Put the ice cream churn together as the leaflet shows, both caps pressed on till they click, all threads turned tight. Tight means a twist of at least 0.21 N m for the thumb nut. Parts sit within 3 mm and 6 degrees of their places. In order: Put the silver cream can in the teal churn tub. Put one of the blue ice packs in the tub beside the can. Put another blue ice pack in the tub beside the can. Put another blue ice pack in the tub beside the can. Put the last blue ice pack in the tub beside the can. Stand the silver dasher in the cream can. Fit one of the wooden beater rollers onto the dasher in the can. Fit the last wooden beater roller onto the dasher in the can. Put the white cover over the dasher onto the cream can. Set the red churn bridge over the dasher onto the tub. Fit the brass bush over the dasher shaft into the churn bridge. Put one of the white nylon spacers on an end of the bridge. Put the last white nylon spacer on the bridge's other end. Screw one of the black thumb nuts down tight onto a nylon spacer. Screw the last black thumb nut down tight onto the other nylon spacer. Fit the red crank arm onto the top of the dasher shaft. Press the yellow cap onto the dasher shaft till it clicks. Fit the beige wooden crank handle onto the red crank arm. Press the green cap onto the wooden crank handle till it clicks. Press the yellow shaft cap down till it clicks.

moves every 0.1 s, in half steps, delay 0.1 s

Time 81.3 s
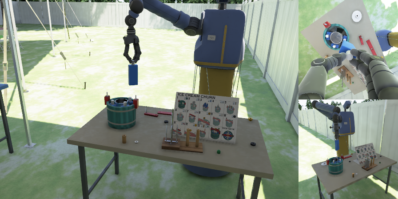C521 R470585684504600503576495565008t500484676i515515678m485514678e476476789

R399532521499486502500e490522498
R409546519499486502500e488532493
R423564516499488502500e476562490
R447570512501492503500e476566490
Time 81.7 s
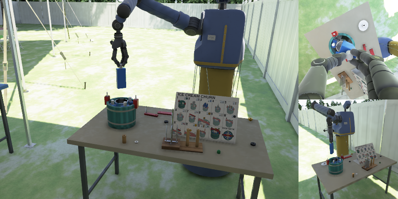C521 R449594688504600503568495573008t500484676i515515678m485514678e473480790

R475564507499496502500e483550488
R495542502498498504500e491530490
R505518502e493524497
Re493522495
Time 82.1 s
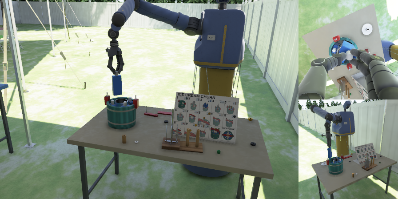C521 R443607690503600504566496575008t500484676i515515678m485514678e469490790

hold
R502496501
hold
hold
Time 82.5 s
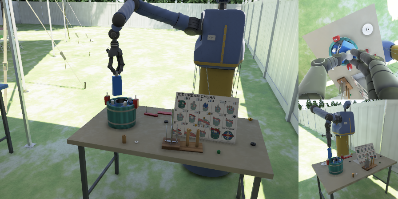C521 R443607690502600503566496575008t500484676i515515678m485514678e469492790

hold
hold
hold
hold
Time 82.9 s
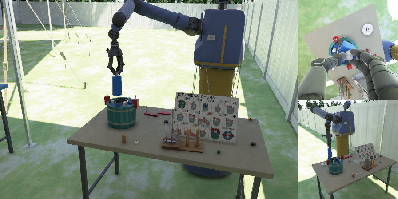C521 R443607690502600503566496575008t500484676i515515678m485514678e469492790

R506492501
hold
hold
hold
